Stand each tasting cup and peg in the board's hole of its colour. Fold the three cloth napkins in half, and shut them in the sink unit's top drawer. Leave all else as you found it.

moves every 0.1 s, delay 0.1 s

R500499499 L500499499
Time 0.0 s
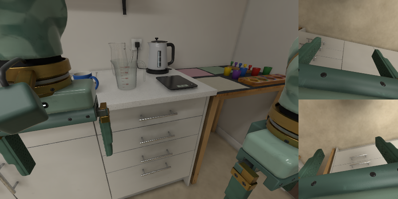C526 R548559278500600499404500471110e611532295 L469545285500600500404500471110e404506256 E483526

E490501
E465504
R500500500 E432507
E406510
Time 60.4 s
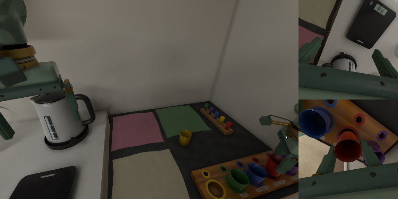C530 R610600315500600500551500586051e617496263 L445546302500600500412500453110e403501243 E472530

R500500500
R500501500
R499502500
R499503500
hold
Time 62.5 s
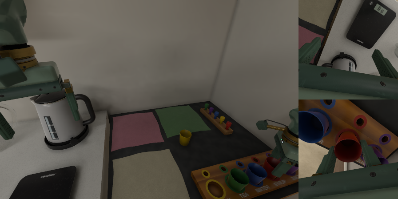C530 R609605316500600500552500586051e618499266 L445546302500600500412500453110e403501243 E472530

R500502500
hold
R500501499
R500502499
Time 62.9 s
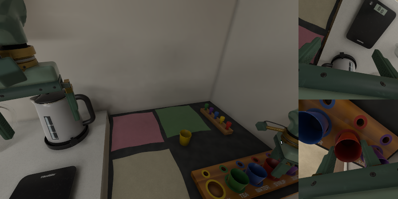C530 R609606316500600500552500586051e618499267 L445546302500600500412500453110e403501243 E472530

R500502500
R500499500
hold
hold
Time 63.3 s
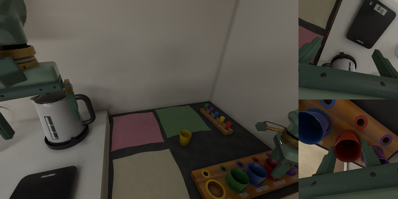C530 R609606316500600500552500586051e619499267 L445546302500600500412500453110e403501243 E472530

hold
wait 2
R500500500500500500513
hold
hold
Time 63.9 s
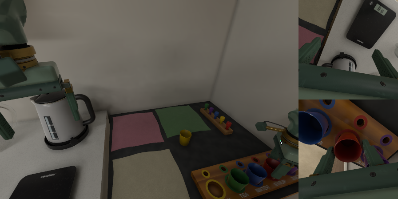C530 R609606316500600500552500586064e619499267 L445546302500600500412500453110e403501243 E472530

hold
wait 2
R500493499
R500484500
R500474502
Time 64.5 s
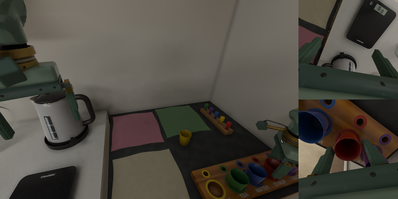C530 R609604316500600500551500586064e618499266 L445546302500600500412500453110e403501243 E472530

R499470506500501500497
R498476515500506500500
R497486524499512500497
R496495531499515500500
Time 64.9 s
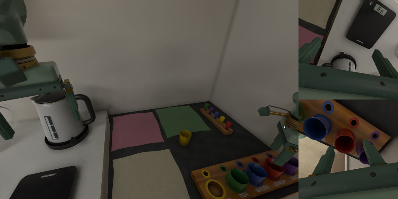C530 R609593321500600500557500582058e616495263 L445546302500600500412500453110e403501244 E472530

R495500534500516500496
R495501535501516500500
R495500535501516499496
R496500536501516499500
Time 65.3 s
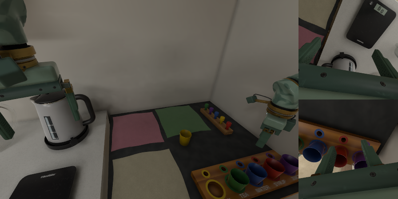C530 R606592336500600499575500566050e615498275 L445546302500600500412500453110e403501243 E472530

R496501536501516500497
R496501535501516500500
R496501535501516500496
R496502534501515500500
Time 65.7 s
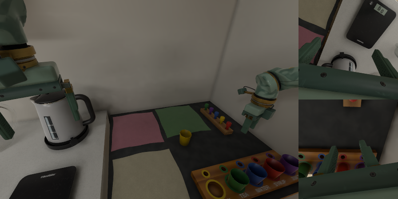C530 R604593352500600499589500545043e614504288 L445546302500600500412500453110e403501243 E472530

R496504533501514499500
R497506532501511499500
R498508529501507500500
R499507521501504500500
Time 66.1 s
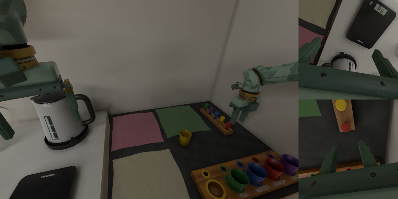C530 R602595367501600499596500528043e610511300 L445546302500600500412500453110e403501243 E472530

R500505514501503499497
R500502507
R500500502501500500500
R500499500
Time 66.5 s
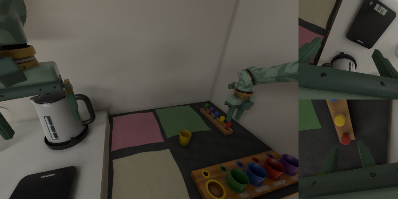C530 R601597372501600499597499524040e607515306 L445546302500600500412500453110e403501243 E472530

R500499499
hold
hold
R500503500
R499508500
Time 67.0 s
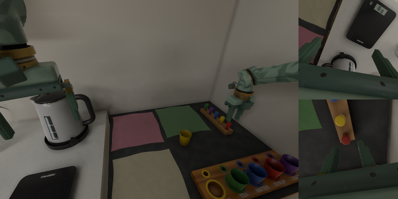C530 R601597372501600500597499525040e607515305 L445546302500600500412500453110e403501243 E472530

R498513501
R497516502501500501497
R498518500
R499516500
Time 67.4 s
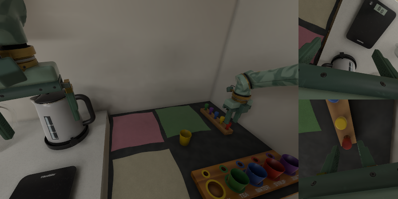C530 R600604373500600500597500524037e607519307 L445546302500600500412500453110e403501243 E472530

R500511500
R500507499
R500504499
hold
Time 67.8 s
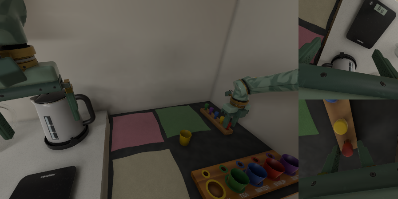C530 R600609373500600500597500524037e607521308 L445546302500600500412500453110e403501243 E472530

hold
R500499500500500500494
hold
R500499499500500500494
